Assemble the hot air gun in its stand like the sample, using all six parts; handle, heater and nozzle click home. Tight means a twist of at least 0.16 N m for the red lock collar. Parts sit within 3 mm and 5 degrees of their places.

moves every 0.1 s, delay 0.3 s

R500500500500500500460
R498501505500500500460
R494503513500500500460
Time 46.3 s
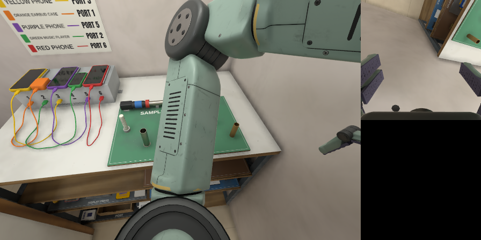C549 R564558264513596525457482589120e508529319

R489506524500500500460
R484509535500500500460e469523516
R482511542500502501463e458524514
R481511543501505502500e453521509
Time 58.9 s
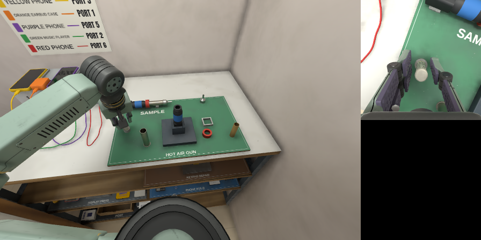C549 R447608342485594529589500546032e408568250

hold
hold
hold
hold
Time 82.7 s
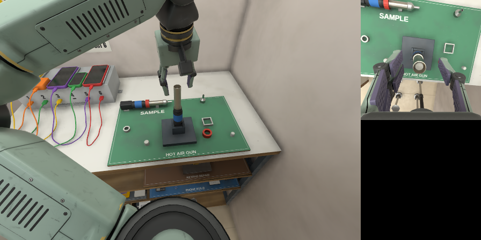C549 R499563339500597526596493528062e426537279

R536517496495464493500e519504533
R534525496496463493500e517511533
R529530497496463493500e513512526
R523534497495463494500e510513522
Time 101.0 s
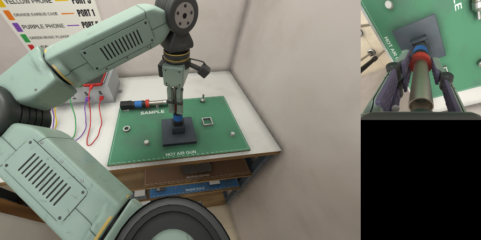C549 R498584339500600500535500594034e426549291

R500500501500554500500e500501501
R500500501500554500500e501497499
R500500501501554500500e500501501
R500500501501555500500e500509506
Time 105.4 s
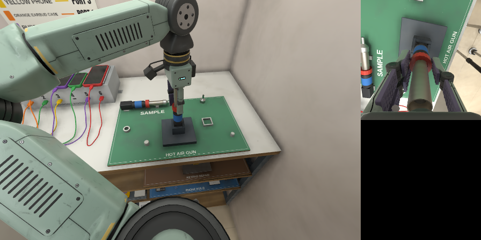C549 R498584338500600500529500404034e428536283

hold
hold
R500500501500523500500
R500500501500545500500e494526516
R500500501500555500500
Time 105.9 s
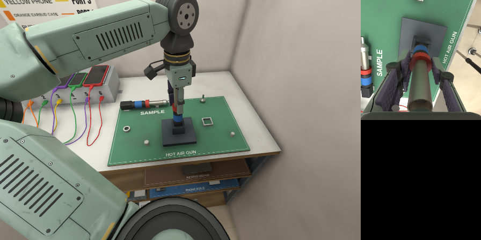C549 R498584338500600500530500405034e428536283

R500500501500556500500
R500500501500556500500e498519512
R500500501500555500500e499508505
R500500501500555500500e500501501
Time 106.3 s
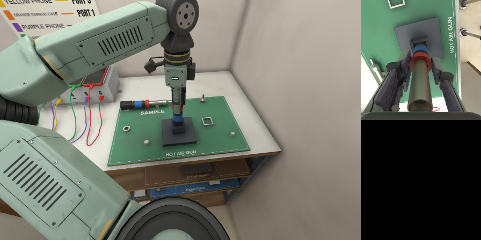C549 R498584338500600500478500402034e426544288

R500500501500556500500e500499500
R500500501500555500500e500503502
R500500501500555500500e500501501
R500500501500555500500e501496498
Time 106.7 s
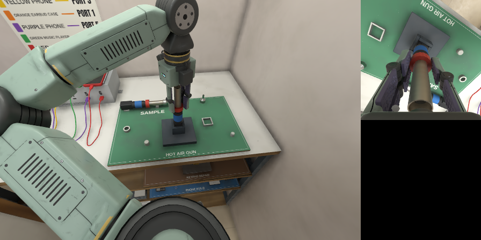C549 R498584338500600500414500449034e426549291

R500500501500556500500e500500500
R501500501500556500500e501500501
R501500501500556500500e500502502
R501500501500555500500e500500501
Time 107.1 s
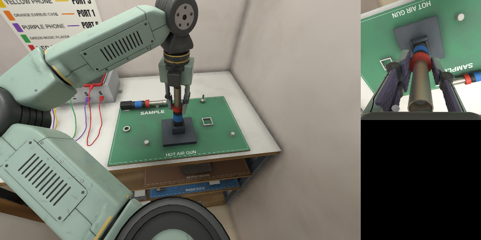C549 R498584338500600500404500528034e426549291

R501500501500555500500e501496499
R501500501500555500500e500499500
R501500501500556500500e500501501
R501500500500555500500e500500500
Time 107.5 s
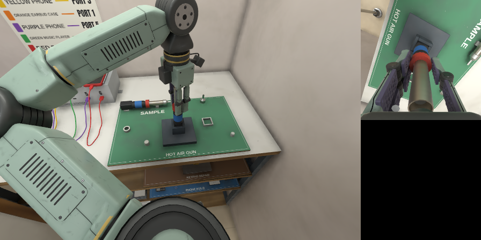C549 R498584338500600500455500589034e426550292

R501500500500555500500e500499499
R501500500500555500500e500499499
R500500500500555500500e500499499
R500500500500554500500e500503502
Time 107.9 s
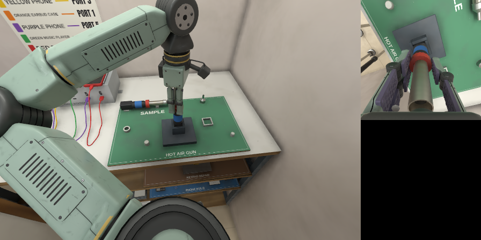C549 R498584339500600500534500594034e426550292

R500500500500556500500e500501501
R500500500500554500500e500496498
R500500500500556500500e500500500
R500500500500555500500e500503502
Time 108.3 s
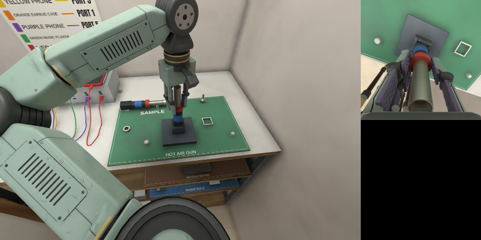C549 R498584339500600500592500539034e426550292

R500500500500551500512e500505503
R500500500500532500500
R500500500500512500500
hold
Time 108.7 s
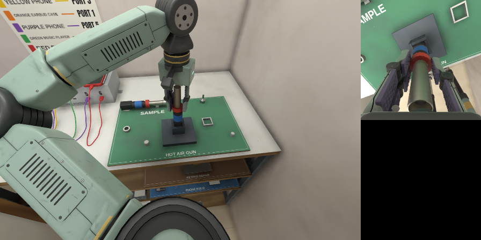C549 R498584338500600500591500459034e426550292

R500500500500496500500
R500500500500477500500
R500500500500457500500e502476486
R500500500500448500500
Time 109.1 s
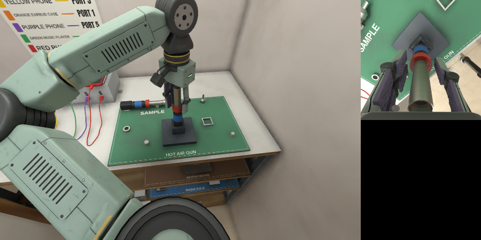C549 R498584339500600500576500435046e426552293

R500500500500446500500
R500500500500445500500e503487492
R500499500500444500500e500500499
R500500500500445500500e498506503
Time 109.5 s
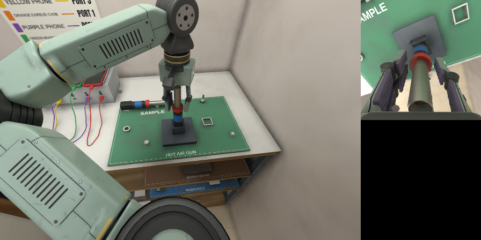C549 R498585339500600500598500482046e426544288

R499500500500446500500e500499499
R500500500501446500500e500499499
R500500500501445500500e499503501
R500500501500446500500e500499499
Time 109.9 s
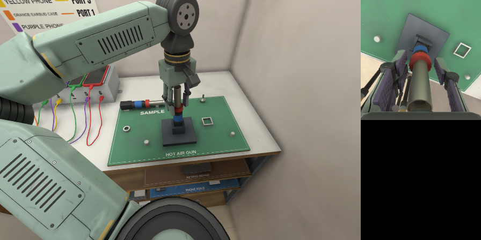C549 R498584338500600500580500560046e427541286

R500500500500445500500e500498499
R500500500500445500500e499502501
R500500500500446500500e499502501
R500500500500446500500e500501500
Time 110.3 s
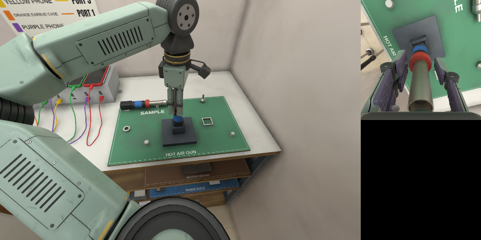C549 R498584339500600500512500599046e427541286

R500500500500445500500e500500500
R500500500500446500500e500499499
R500500500500448500482e499501500
R500500500500464500500
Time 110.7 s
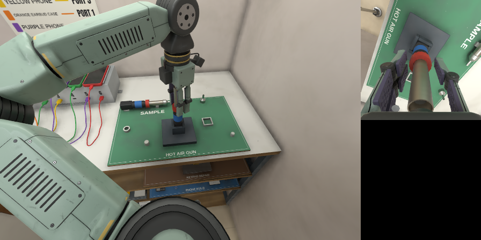C549 R498584339500600500436500577046e427541286

R500500500500483500500
hold
hold
hold
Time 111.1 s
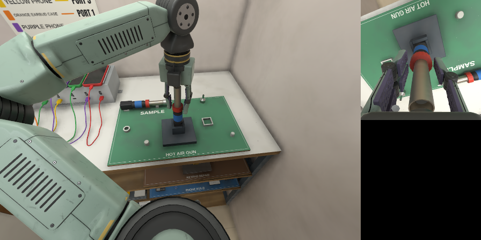C549 R498584339500600500402500518041e427541286

R500500500500500500491
hold
hold
R500500500500523500500
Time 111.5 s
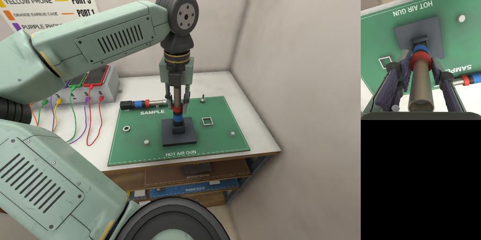C549 R498584339500600500401500514034e427540286

R500500500500546500500e495527516
R500500500500555500500
R500500500500556500500e498516510
R500500500500556500500e499506504
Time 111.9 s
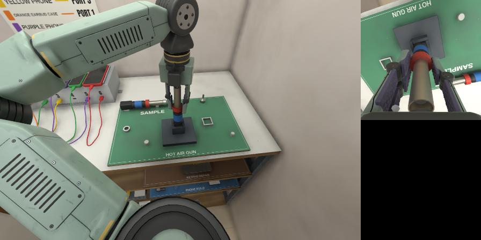C549 R498584339500600500403500526034e427542287

R500500500500556500500e500502501
R500500500500556500500e500497498
R499500500500555500500e500500499
R499500501500556500500e500501500
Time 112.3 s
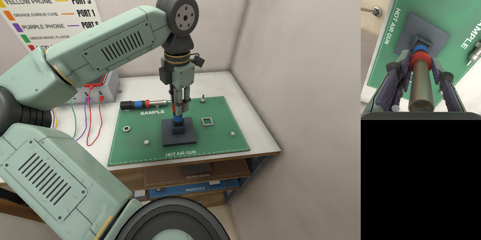C549 R498585339500600500453500588034e426550292

R500500501500555500500e500497498
R500500501500556500500e500499500
R500500501500556500500e500501501
R500500501500555500500e500501501
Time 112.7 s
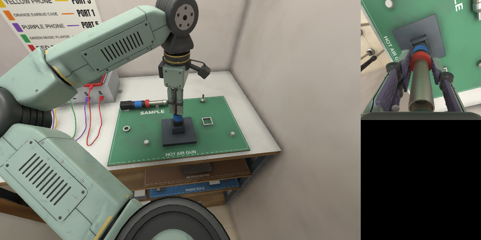C549 R498584338500600500534500594034e426550292

R500500501500555500500e500501501
R500500501500556500500e501499500
R500500501500556500500e501498500
R500500501500557500500e501503503
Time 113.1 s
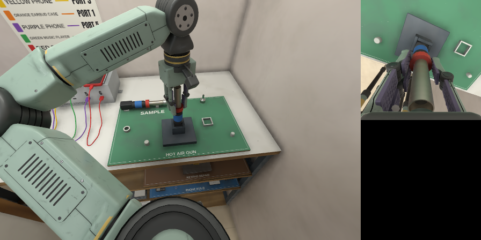C549 R498585338500600500592500539034e426550291

R500500501500554500500
R500500500500535500500
R500500501500514500500
R501500501
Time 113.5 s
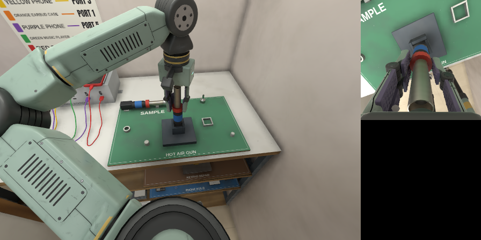C549 R498585338500600500592500460034e426550291

hold
R501500501501501500516
hold
hold
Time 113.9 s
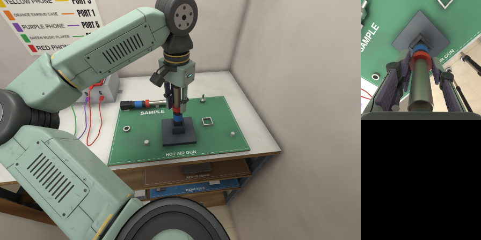C549 R498584338500600499575500434034e426554294

hold
R501500501500499500507
R505501507500498500500
R509502516500497500500
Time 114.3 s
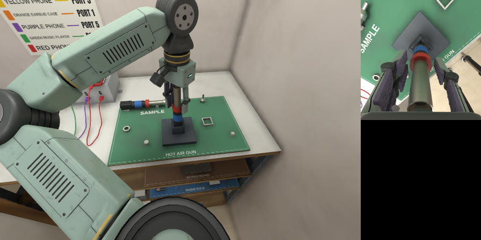C549 R498584339500600500575500434049e426554294

R516504527500493500500
R523505536500490500500
R526506541500488500500e528491527
R527506543501487500500
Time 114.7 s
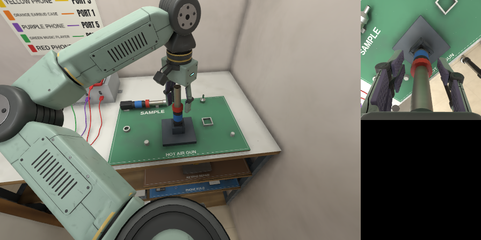C549 R500585342500600500576500435056e428553297

R528506545501486500500
R528507545501486500500
R527510545502486500500
R527513543502486500500
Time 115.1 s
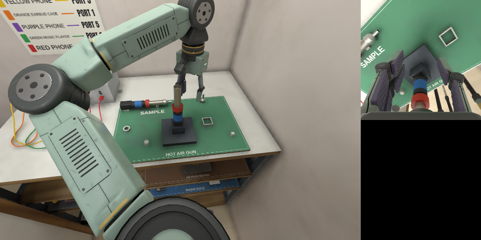C549 R511587359500600499586500449056e440550308

R521522534501487500500
R515531524501488500500
R508529513501492499500
R503521505501496499500
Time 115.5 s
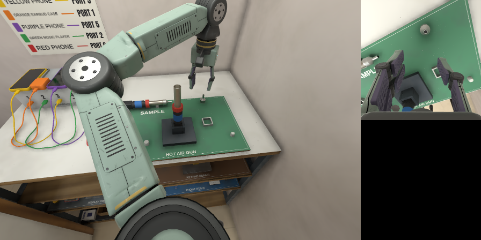C549 R523591377500600499595500468056e456550320

R501511501
R500504500501499500500
hold
hold
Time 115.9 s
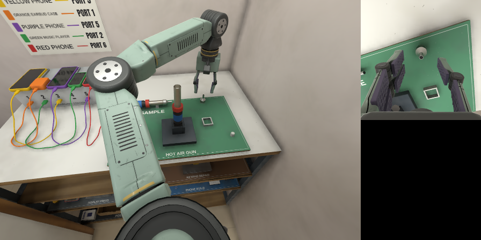C549 R527602384500600499598500480056e461556324

R500507500500500500484
R500515500
R500523500
R500525500
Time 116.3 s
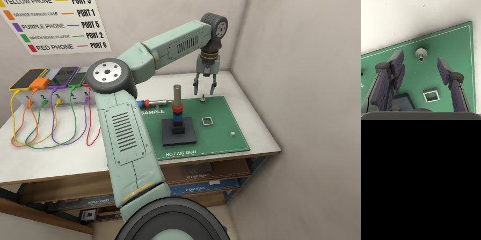C549 R527603384500600500598500480056e461556324

R500521500
R500514500
R500507500
R500502500
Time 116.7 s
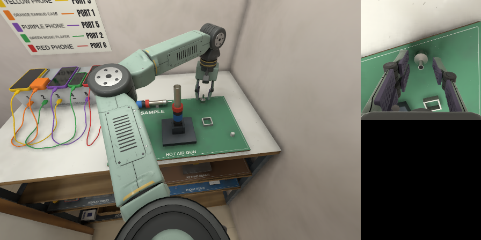C549 R527612384500600500598500480040e459560325

hold
R500500500500500500460
hold
hold
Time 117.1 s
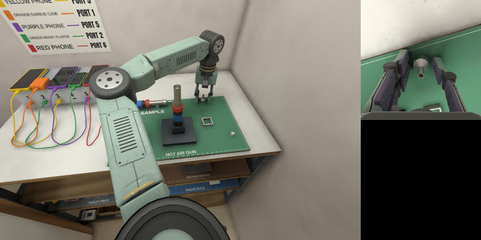C549 R527616384500600500598500480040e459562325

hold
hold
hold
hold
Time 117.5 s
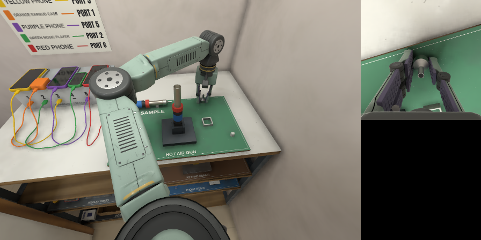C549 R527616384500600500598500480024e459562325

hold
R500495500
R500486500
R499474498
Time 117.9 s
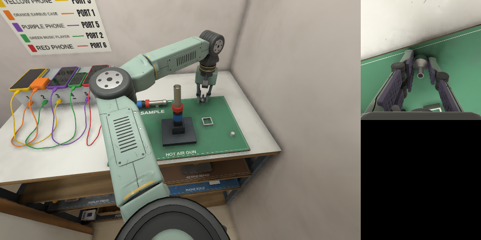C549 R527616384500600500598500480023e459562325

R498461496
R495453493
R492449488
R489450481
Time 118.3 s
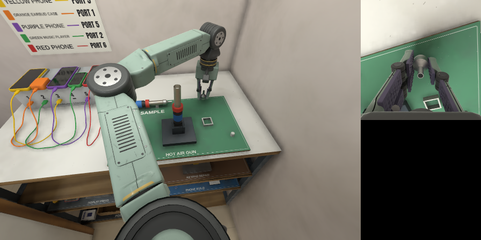C549 R527608383500600500598500480023e459559325

R486455476
R482458472
R480462468
R477466464
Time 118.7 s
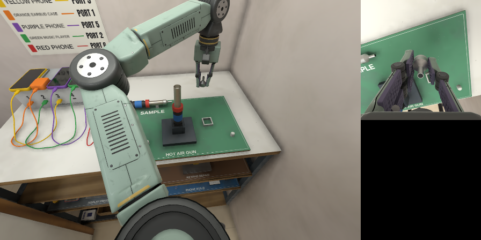C549 R523586377500600501598500480023e458549320

R476470462e476484472
R475471460
R475472460
R476473462
